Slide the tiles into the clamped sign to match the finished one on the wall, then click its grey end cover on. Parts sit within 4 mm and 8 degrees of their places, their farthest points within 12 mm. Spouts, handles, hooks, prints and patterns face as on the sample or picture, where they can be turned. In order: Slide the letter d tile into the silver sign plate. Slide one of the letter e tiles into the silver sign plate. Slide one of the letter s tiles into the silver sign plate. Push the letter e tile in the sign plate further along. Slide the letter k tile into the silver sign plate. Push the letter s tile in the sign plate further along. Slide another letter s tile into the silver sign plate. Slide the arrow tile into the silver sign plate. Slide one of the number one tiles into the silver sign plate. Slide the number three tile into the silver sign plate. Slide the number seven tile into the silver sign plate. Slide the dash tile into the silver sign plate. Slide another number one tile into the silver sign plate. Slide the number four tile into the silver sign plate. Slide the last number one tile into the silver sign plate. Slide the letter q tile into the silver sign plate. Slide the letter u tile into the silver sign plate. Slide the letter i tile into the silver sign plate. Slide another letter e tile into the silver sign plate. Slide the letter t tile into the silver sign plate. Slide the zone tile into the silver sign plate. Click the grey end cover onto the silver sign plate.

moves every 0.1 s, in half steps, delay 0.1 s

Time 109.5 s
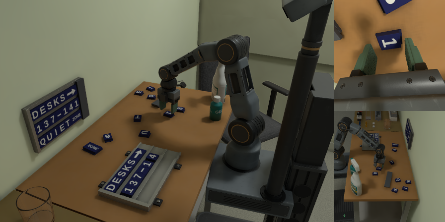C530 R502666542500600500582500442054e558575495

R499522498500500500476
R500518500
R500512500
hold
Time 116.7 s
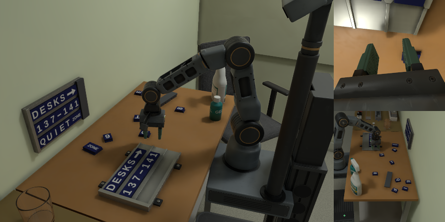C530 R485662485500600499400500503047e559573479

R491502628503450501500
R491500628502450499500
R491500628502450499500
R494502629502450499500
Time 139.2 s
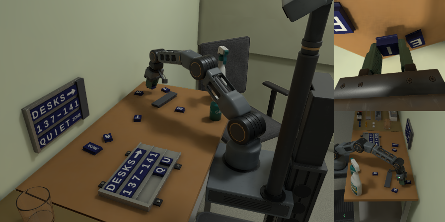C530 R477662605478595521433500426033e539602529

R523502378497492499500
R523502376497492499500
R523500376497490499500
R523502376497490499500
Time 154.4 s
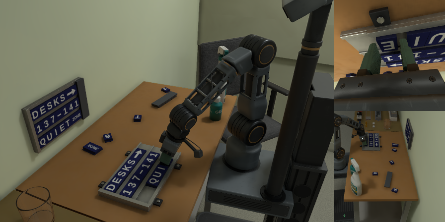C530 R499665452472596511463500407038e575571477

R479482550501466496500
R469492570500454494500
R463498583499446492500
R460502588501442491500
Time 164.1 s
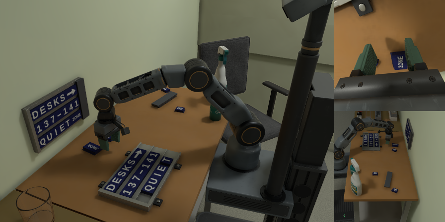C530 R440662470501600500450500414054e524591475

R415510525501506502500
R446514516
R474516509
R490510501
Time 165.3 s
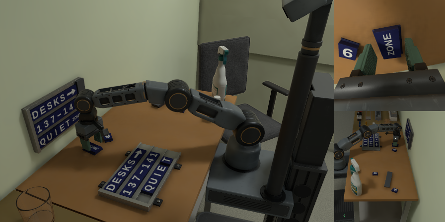C530 R424667475500600500447500415054e508612477

R501518502
R501510502
R500502500
hold
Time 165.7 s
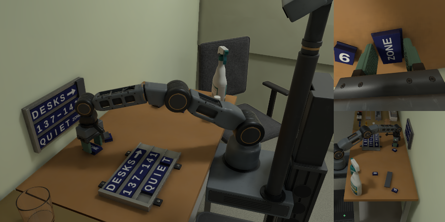C530 R424670475500600500448500415045e508613477

hold
hold
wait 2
R500488500
R502476499
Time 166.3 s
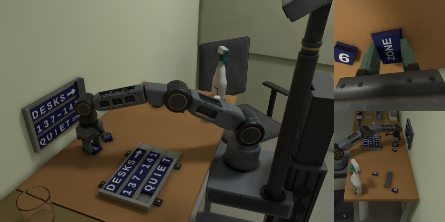C530 R424670475500600500448500415040e507613477

R506468500500496500500
R516468499500488500500
R546472497500472500500
R576476493500454500500
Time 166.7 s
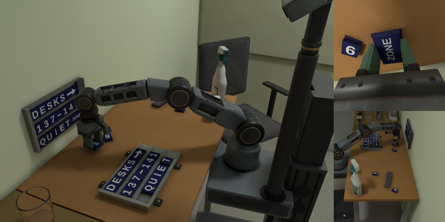C530 R426664475500600500454500411040e509610477

R603484492500438500500
R619494491500428500500
R630498489500420500500
R635498487501418497500
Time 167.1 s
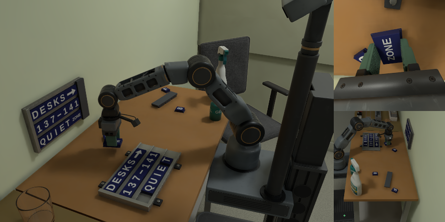C530 R450661473499600500501500400040e527589476

R636498489501418497500
R636500489502416499500
R636500489500416500500
R633500488501418497500
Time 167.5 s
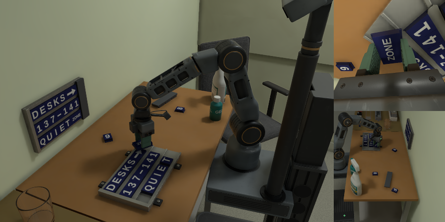C530 R479662470499600500559501420040e552575476

R617504489501428497500
R594510491499442498500
R559514494499462498500
R531516498501480497500
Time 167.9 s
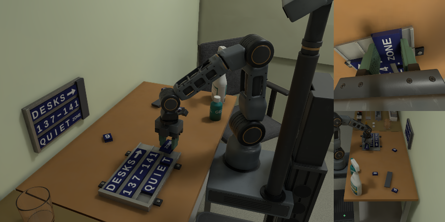C530 R503663468500600500590500457040e573571478

R510512499
R502508499500498500500
hold
hold
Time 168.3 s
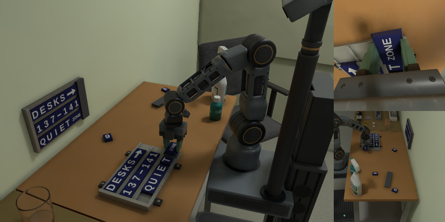C530 R505666467500600500593500463040e575571478

hold
R502504499
R503508501
R503510501
R503510501
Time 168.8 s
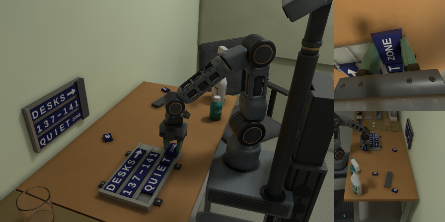C530 R506667468500600500593500463040e575571478

R500508500
hold
R499504496
R497502491
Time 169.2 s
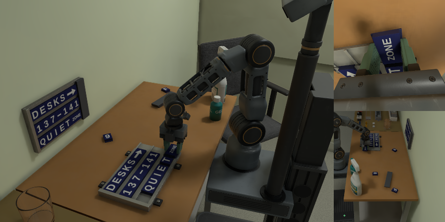C530 R506668468500600500593500463040e574571478

R492500477
R487498462
R483500451
R481500445498500501500
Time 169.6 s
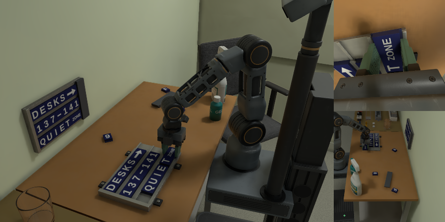C530 R503668462500600501593500463040e572571477

R482500449
R485500457
R491500469
R496500482497500499510
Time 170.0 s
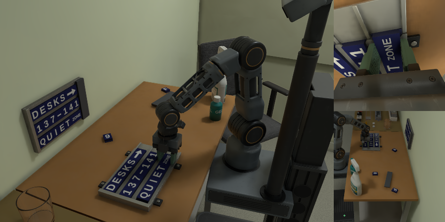C530 R499668452500600501593501463040e566572475

R500500494499500498507
hold
hold
R502500499498500501500
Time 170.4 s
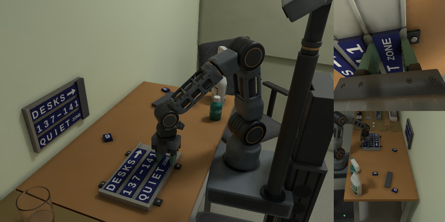C530 R499669451500600501593500463047e564572474

hold
hold
hold
R500492500
R501482502
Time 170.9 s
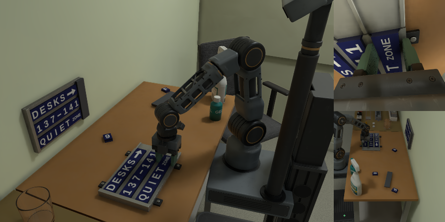C530 R499669450500600500593500463047e565572474

R501478508
R501478516500502500514
R502480542
R502484573500504500500
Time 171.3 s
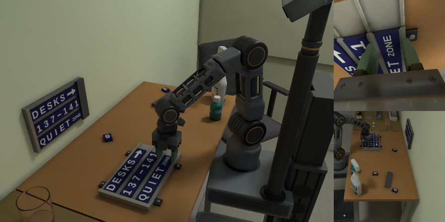C530 R499664452500600500593500462047e568571475

R503492601500504500500
R504498617502504499500
R505500625502506499500
R506500627502506499500
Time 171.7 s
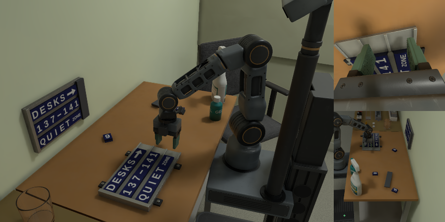C530 R500662472500600499591500460061e573571478

R504500630503506501500
R504500630503506501500
R506502629502506499500
R506502629502506499500
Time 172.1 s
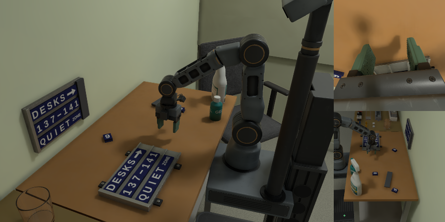C530 R501662499500600499589500455061e572571480

R504502630502506499500
R504500628502506499500
R506502627502506499500
R506502627503506501500
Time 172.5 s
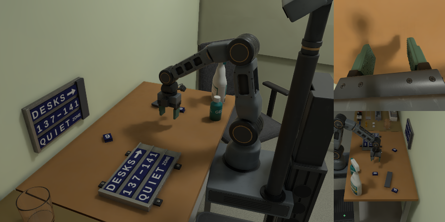C530 R502662526500600499587499451061e564572487

R506502629502506499500
R506502629502506499500
R506502627502506499500
R506502627502506499500
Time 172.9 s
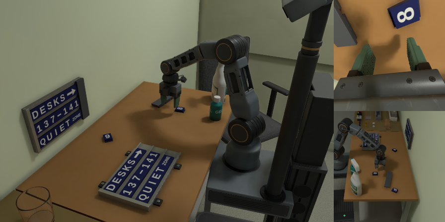C530 R504662554500600499585499447061e557576500

R506502627502506499500
R504504623
R505504606503504501500
R504504585503504501500
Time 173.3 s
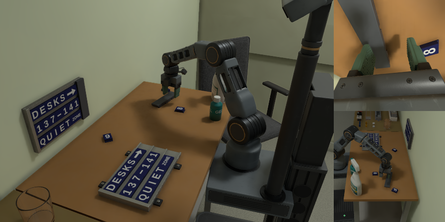C530 R505662581500600499583499444061e551586516

R502502554
R499502528500502500500
hold
hold
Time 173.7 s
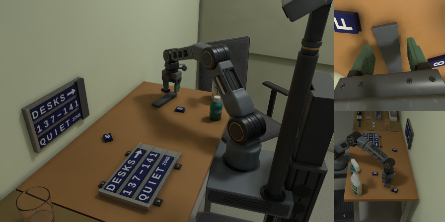C530 R506663594500600499582500442061e549592524

hold
R497500499
R496500495
R488500485502500499500
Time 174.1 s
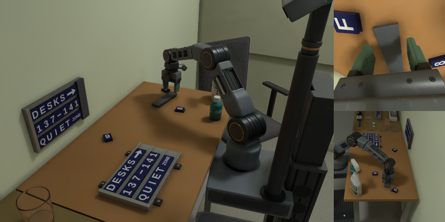C530 R505663594500600500582500442061e549593525

R481500475
R475504464
R474508460
R475514464500498500500
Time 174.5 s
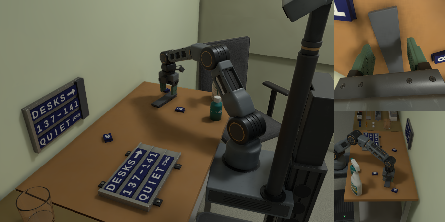C530 R501663588500600501582500442061e548591522

R479518471
R487520481
R492520490
R497516497
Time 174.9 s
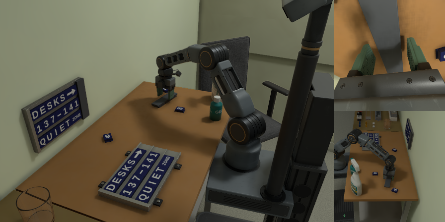C530 R497667582500600501582500443061e546590519

R500512500
hold
hold
R500500500500500500474
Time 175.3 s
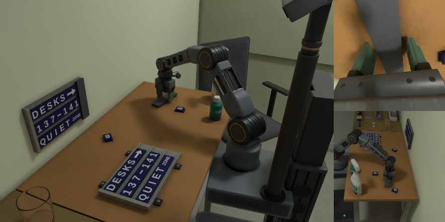C530 R497669582500600501582500443061e545590519

hold
hold
hold
hold
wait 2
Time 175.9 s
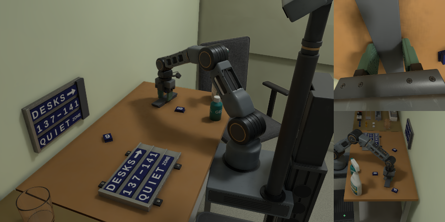C530 R497669582500600501582500443045e545590519

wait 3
R500488500
R500476500
R500468494500502500500
R499466484500506500500
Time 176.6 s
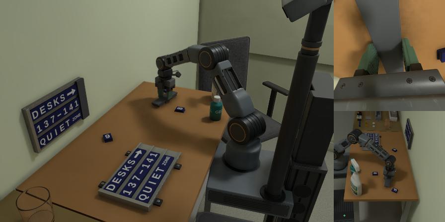C530 R497667582500600501582500443045e546590519

R496470459500514500500
R496476432500524500500
R495486405500532500500
R493494388498538501500
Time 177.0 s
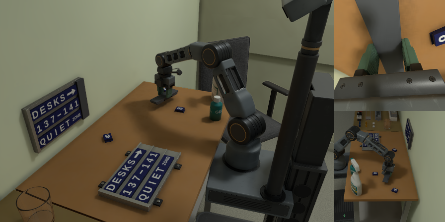C530 R497661573500600501575500434045e548585512

R492498380497540499500
R494498377497542499500
R494498377498542501500
R494498377498542501500
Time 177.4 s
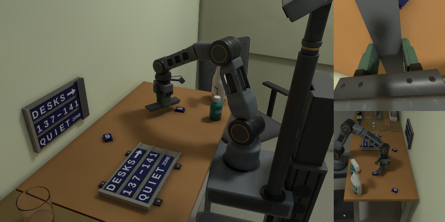C530 R495660548501600501553500415045e554577498

R492498378498540501500
R491500376498540501500
R493500375498542501500
R494498377497542499500
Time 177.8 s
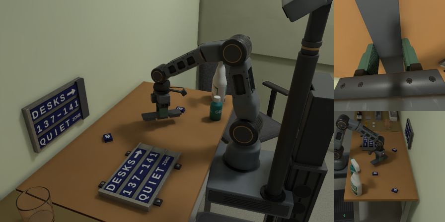C530 R494660521500600501524501403045e561573487

R494498377497542499500
R491500376498542501500
R491500376498540501500
R492500380498540501500
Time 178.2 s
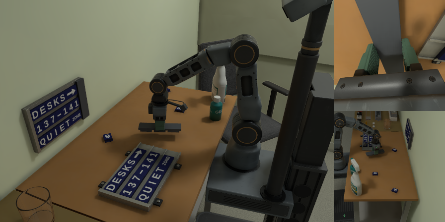C530 R492660495500600501492501400045e565572481

R494502396498536501500
R495506417498528501500
R496508446497518499500
R497510472497508499500
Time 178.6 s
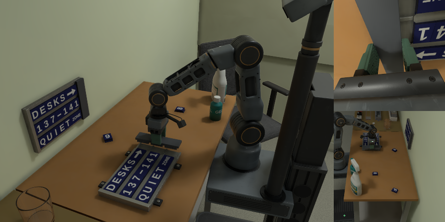C530 R491661473500600501466501406045e565572478

R499508490
R499504498
hold
hold
